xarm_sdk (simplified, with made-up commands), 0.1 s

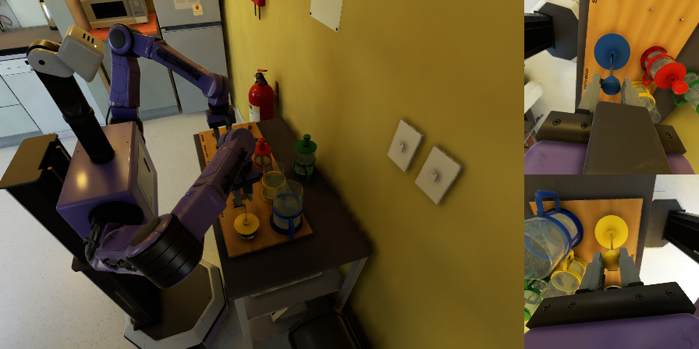R 404 -134 186, 0 0 -100, -99 -17 0, 26. L 402 146 212, 0 0 -100, 100 6 0, 35. Base. Camera 321 -675 818, 19 69 -70, 96 -29 -3
right.set_servo_cartesian([404.5, -133.9, 186.4, 180.0, 0.2, -80.4])
right.set_gripper_position(238)
left.set_servo_cartesian([401.8, 145.8, 212.1, 179.9, 0.2, 93.7])
left.set_gripper_position(319)
base.move(0.0, 0.0, 0.0)

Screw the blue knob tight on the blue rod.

right.set_servo_cartesian([404.5, -133.9, 186.4, 180.0, 0.2, -116.4])
right.set_gripper_position(204)
left.set_servo_cartesian([401.9, 145.9, 212.0, 180.0, 0.2, 93.6])
left.set_gripper_position(324)
base.move(0.1, 0.0, 0.0)
